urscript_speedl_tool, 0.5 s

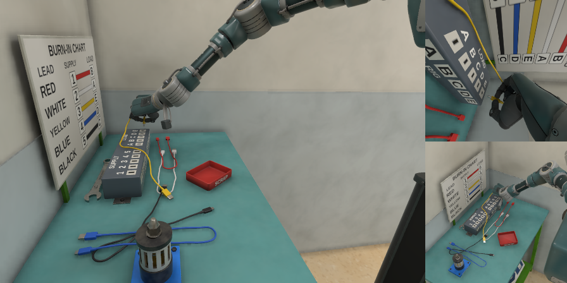R -242 284 852, -16 69 70, -99 -10 -13, 0, tips 19 37 106, 19 54 108, 7 45 63, -10 43 55, -22 42 51. Base. Camera 1194, 2 39 92, 100 -4 0

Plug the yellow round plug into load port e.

speedl(in_tool([0.008, -0.002, 0.008, 0.00, 0.00, 0.00]), a=5)
rq_move(254)
set_thumb([-0.002, -0.009, 0.005])
set_index([-0.002, 0.008, 0.003])
set_middle([0.000, 0.002, -0.002])
set_ring([0.000, 0.000, 0.000])
set_little([0.000, 0.000, 0.000])
set_base([0.000, 0.000, 0.000])
